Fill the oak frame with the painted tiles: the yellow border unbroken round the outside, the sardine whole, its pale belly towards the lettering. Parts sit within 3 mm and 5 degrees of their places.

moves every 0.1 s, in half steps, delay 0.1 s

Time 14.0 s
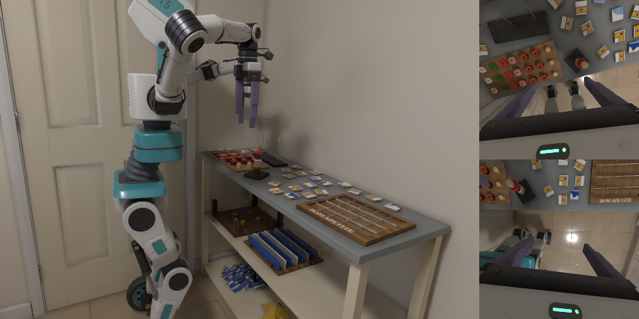C515 R506537515500600500532500405128e463479454 L512558598500600500532500405128e465498656

hold
B500500498
B500500494
B500500488
B500500482
B500500476
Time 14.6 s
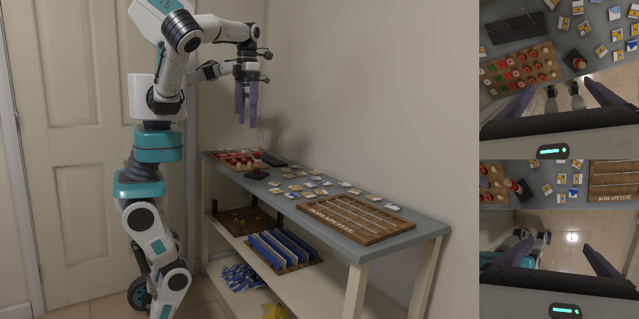C515 R505537513500600500529500404128e461479453 L513558595500600500530500404128e467498655

B500500470
R500500498 L500500498 B500500464
B500500459
B500500454
B500500449
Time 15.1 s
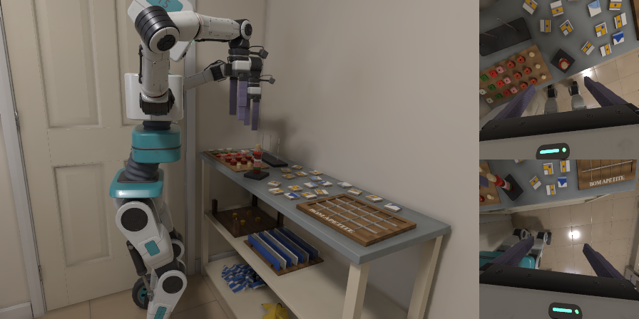C515 R495537498500600500514500401128e442479446 L516558578500600500515500401128e481498644

B500500444
B500500439
B500500436
R498500500 L500500498 B500500432
R498500500 B500500429
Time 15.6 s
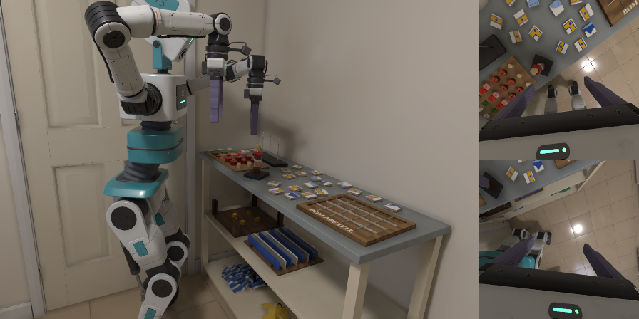C515 R479537481500600500493500400128e419479441 L517558555500600500493500400128e494498629

B500500426
B500500424
B500500422
B500500420
B500500418
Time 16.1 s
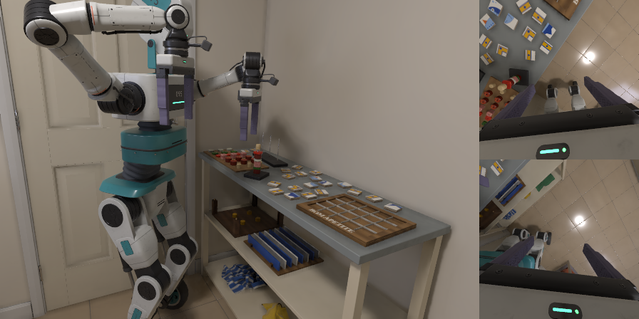C515 R452537463501600500464500407128e383479443 L509558523500600500464500407128e509498601

B500500418
B500500418
B500500418
B500500418
B500500419
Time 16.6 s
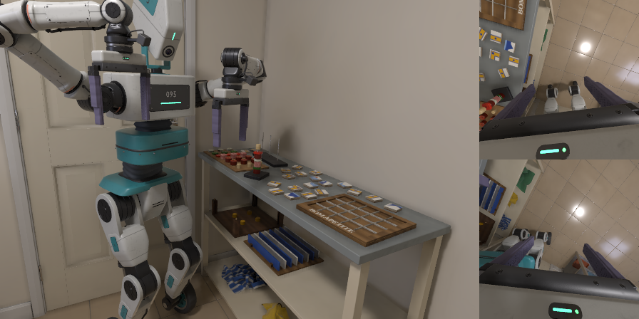C515 R417537454501600500436500423128e346479457 L491558492500600500436500423128e516498566

B500500420
B500500423
B500500425
B500500428
B500500431
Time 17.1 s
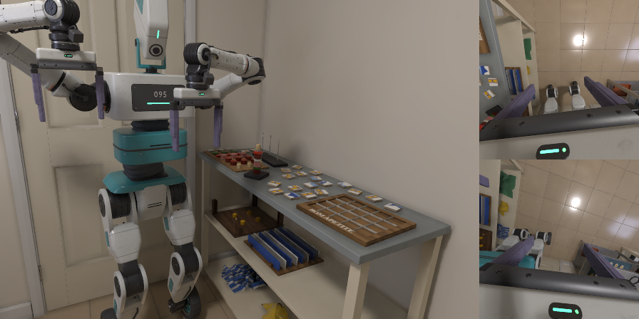C515 R381537457501600500415500448128e312479486 L463558469500600500415500448128e509498527

B500500434
B500500438
B500500443
B500500447
L502500500 B500500451
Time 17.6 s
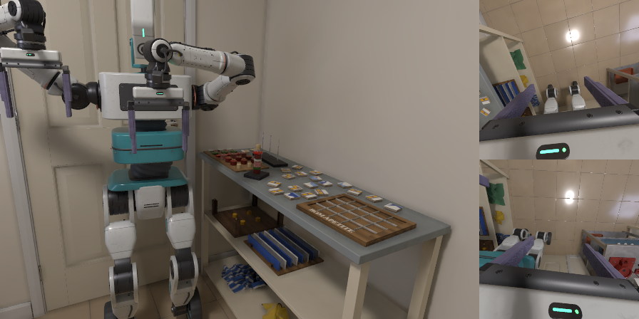C515 R359537465500600500405500468128e298479506 L441558459500600500405500467128e500498508

B500500457
B500500462
B500500468
B500500473
R502500498 B500500479
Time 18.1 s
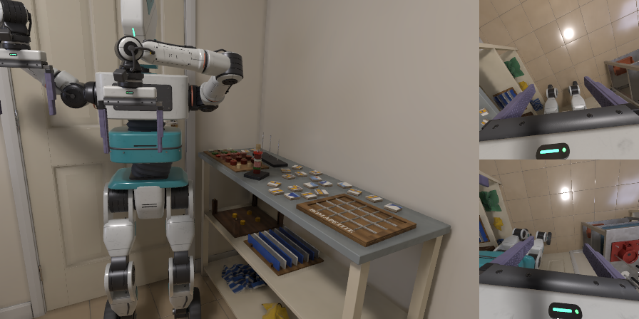C515 R344537473500600500402500482128e290479524 L425558455500600500402500482128e490498494

L502500500 B500500485
B500500491
B501500497
B510500500
B525500501
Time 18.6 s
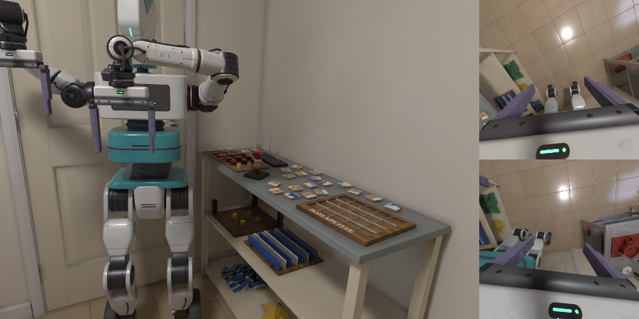C515 R341537475500600499401500486128e289479530 L421558454500600500401500486128e487498489

B540500500
B549500500
B553500500
B551500500
B543500500
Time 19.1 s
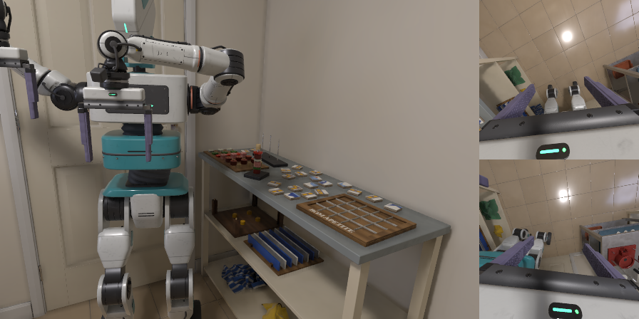C515 R344537451500600500401500486128e292479508 L424558430500600500401500486128e490498468

B530500500
B515500500
B503500503
B498500511
B498500521
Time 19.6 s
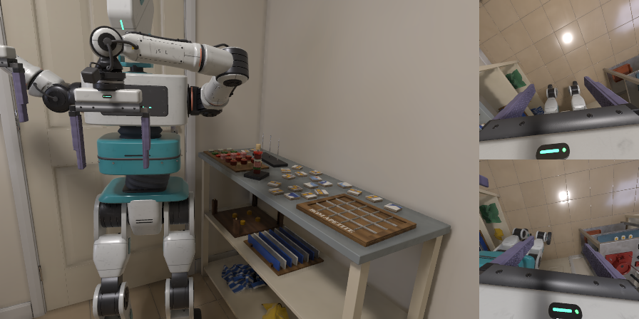C515 R346537439500600500401500486128e294479493 L427558419500600500401500485128e492498454

R502500498 B499500531
L504500500 B500500540
R502500500 B501500548
B501500555
B500500562
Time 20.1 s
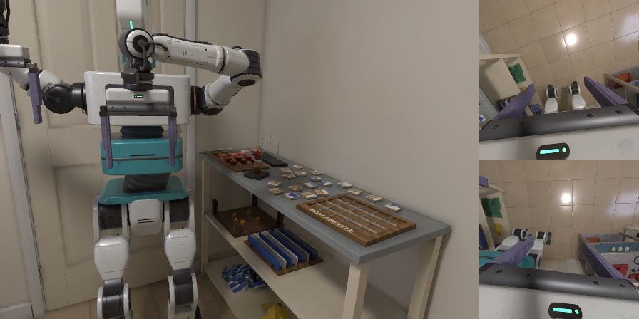C515 R360537431500600500404500471128e300479479 L443558423500600500404500471128e501498466

R502500500 B500500567
B500500572
L502500500 B500500575
B500500577
B500500578
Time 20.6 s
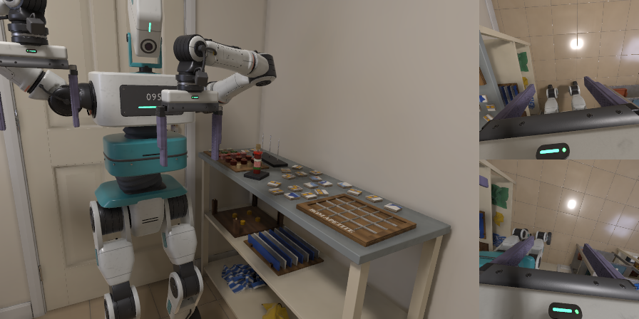C515 R389537421500600500416500446128e317479451 L471558435500600500416500446128e515498492

B500500578
B500500576
B500500573
B500500568
B500500563
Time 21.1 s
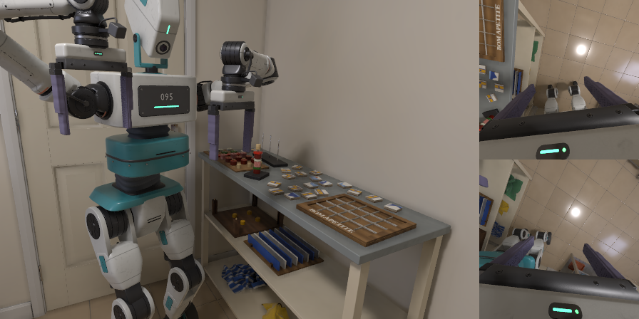C515 R422537419500600500435500424128e345479426 L496558457500600500435500424128e521498524

B500500557
B500500549
B500500541
L498500498 B500500533
R498500498 B500500523
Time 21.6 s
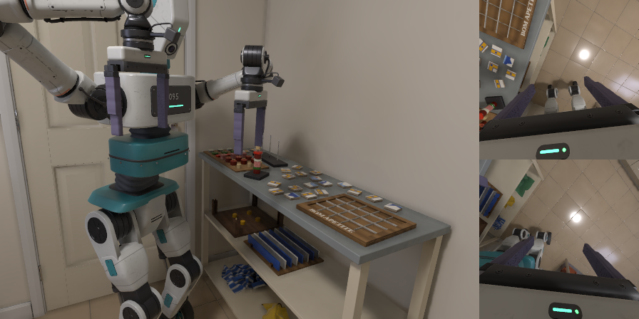C515 R443537423500600500451500413128e367479414 L508558474500600500452500412128e520498547

B500500513
L498500498
R498500500
hold
R500500500
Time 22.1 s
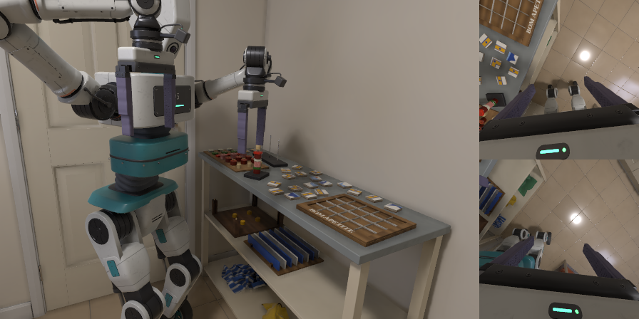C515 R446537424500600500454500411128e372479412 L509558477500600500455500411128e518498551

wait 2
L501502524500498500460
L503506552500496502460
L506506578500492502460
L504508598502490502500
L506510612502490504460e515506605
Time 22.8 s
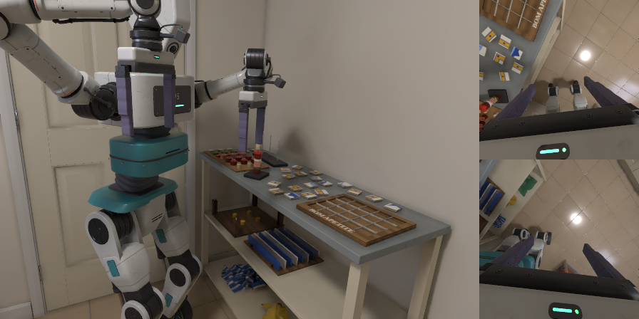C515 R446537424500600500454500411128e372479412 L510559488499600500458500409118e522499562

L507512620502488504460e508510616
L505512624502488504477e499514619
L505512624502488504500
L507512624504488504500
L507512624504488504500
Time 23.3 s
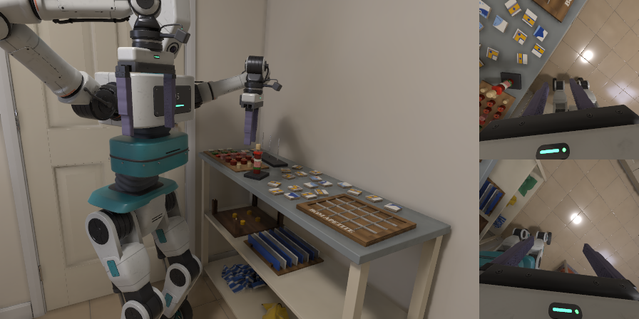C515 R446537424500600500454500411128e372479412 L511562520497600500468499405054e522503595

L507512624502488504500
L507512624502490504500
L507512624502490504500
L507512624504488504500
L507512624504488504500
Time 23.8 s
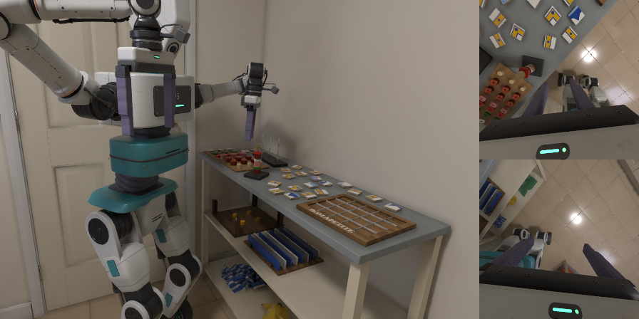C515 R446537424500600500454500411128e372479412 L512566555494600500479499402054e508515627

L507512624502488504500
L507512626502488504500
L507514626502488502500
L507524622502490504500e409546538
L507532620502490504500e411530530
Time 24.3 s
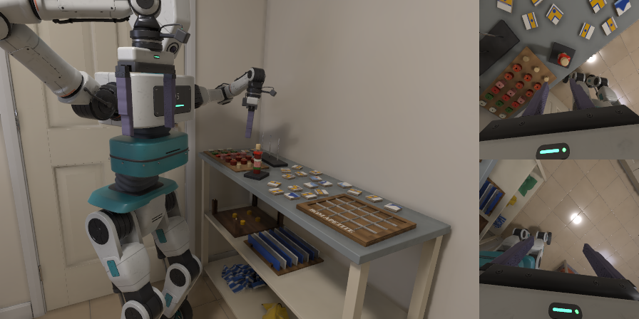C515 R446537424500600500454500411128e372479412 L514569589491600500490499400054e481528648

L507538620502488502500e408500524
L507538622504488502500e414472519
L507536622502490502500e427454514
L509536620502490502500e440440504
L509536622502488502500e462448500
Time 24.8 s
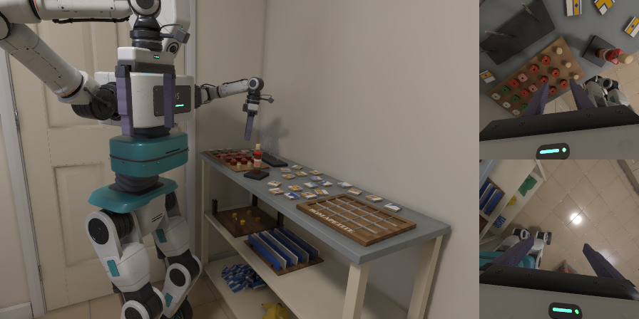C515 R446537424500600500454500411128e372479412 L515579622488599499501499400054e456527654

L509534622502488502500e478474498
L509536622502490502500e490492499
L509538622502490502500e502502500
L509538622502490502500e516502500
L509538622502490502500e526506499
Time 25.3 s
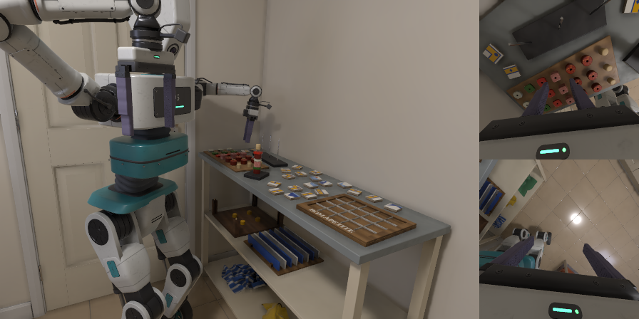C515 R446537424500600500454500411128e372480412 L516589655485599497512499401054e451521654

L509538622502488502500e540510498
L508540616502488502500
L506548596502492502500
L506552572502494500500
L505540546
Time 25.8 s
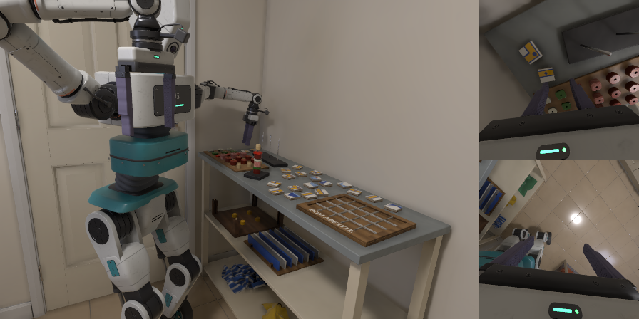C515 R446537424500600500454500411128e372479412 L517600685483598495522499402054e464523653

L503524526504498500500
L501510514
hold
hold
L502500500
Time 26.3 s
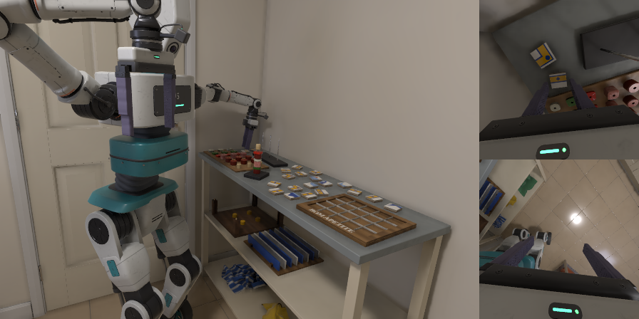C515 R446537424500600500454500411128e372479412 L518606692483599496524500403054e469525652

L500504500
L500514502
L500522502500502500500
L500522502
L500516500500500500485
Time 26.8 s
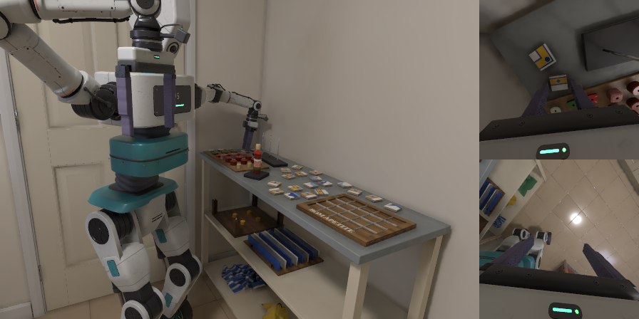C515 R446537424500600500454500411128e372479412 L518610692483598496523500403054e470526652

L500508500
hold
hold
hold
hold
L500496500500500500494
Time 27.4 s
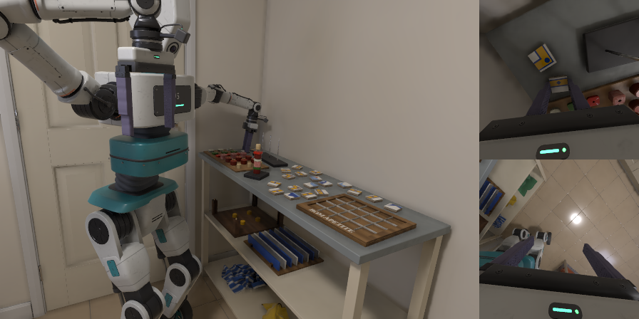C515 R446537424500600500454500411128e372479412 L518611693483599496524500403044e471526651

L500484500
L502472496
L508462477
L515452456
L525448431500496502500
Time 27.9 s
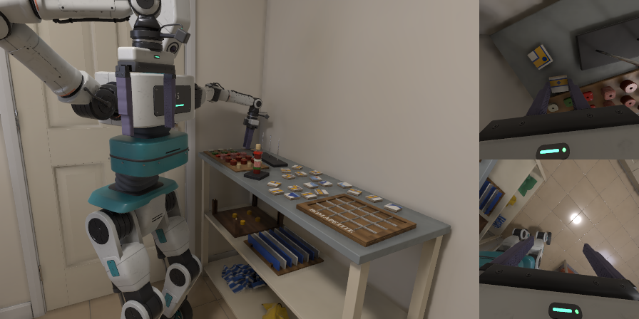C515 R446537424500600500454500411128e372479412 L520603688484599496523500403044e467524652

L532450408498494502500
L537462395498494500500
L541474389498490500500
L540478387498488500500e518506496
L542478385498486500500e525510493
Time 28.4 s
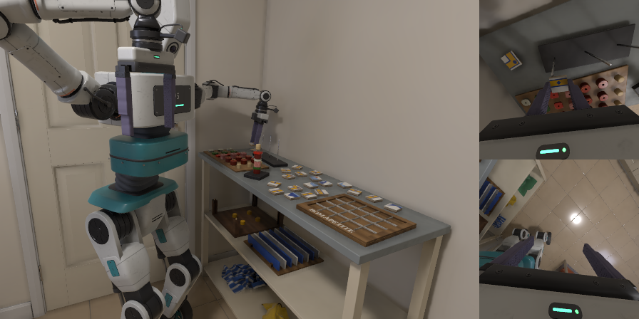C515 R446537424500600500454500411128e372479412 L529593662483599496530501405044e466522652

L542478385498484500500e535512492
L540480387498482500500
L542488387498480500500
L540498387498478500500
L542506387498476500500
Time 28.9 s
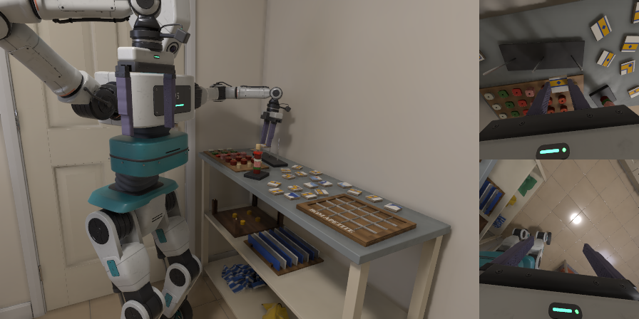C515 R446537424500600500454500411128e372479412 L541589631484599493546501411044e476525650

L542510387498474500500
L542512387500472500500
L542512385500470498500
L540512385498468498500
L540512387498466498500
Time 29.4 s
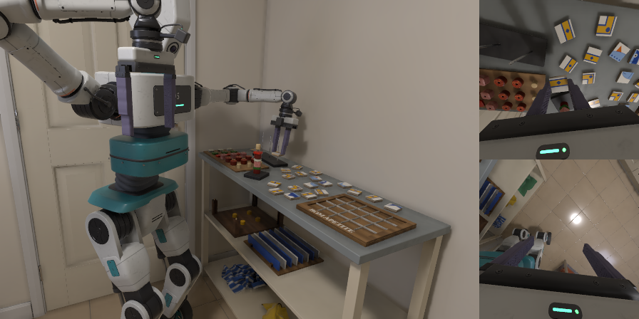C515 R446537424500600500454500411128e372479412 L553592599487599489567501426044e493526641

L543512389500466500500
L542512387500464500500
L542512387500462498500
L540512387500460498500e550504436
L542512387498458498500
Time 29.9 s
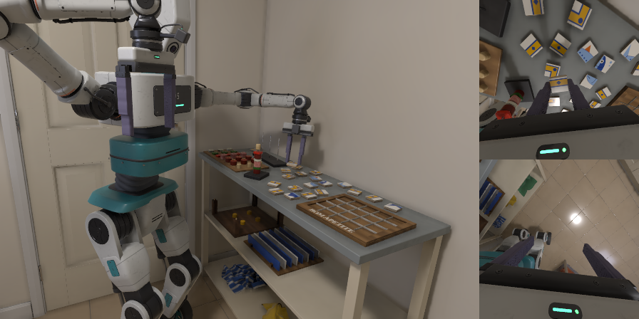C515 R446537424500600500454500411128e372479412 L565595567491599485589501454044e511530625

L542510387498458498500
L540512387500456498500
L542512387500454498500
L543512389500452498500
L543512389500450498500
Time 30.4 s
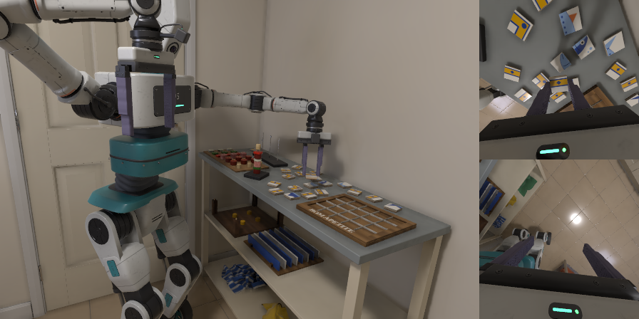C515 R446537424500600500454500411128e372479412 L579599532499599483600501499044e525532596

L542512387500450498500e518498385
L543512389500450498500e509494374
L538512403500454498500
L530514422500462498500
L521514450500474498500
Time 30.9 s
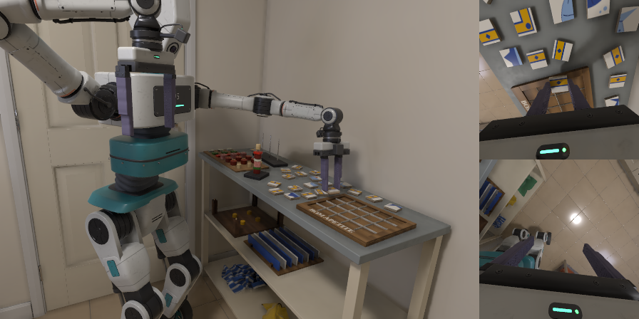C515 R446537424500600500454500411128e372479412 L589602504506599485591501542044e527532562

L513512474500486498500
L507508491500494498500
hold
hold
hold
L500512500
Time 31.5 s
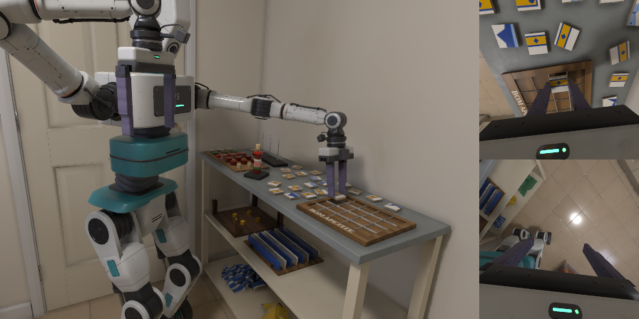C515 R446537424500600500454500411128e372479412 L591604501509599485588500548044e525533556

L500522500
L502520500
L502514500500500500510
hold
hold
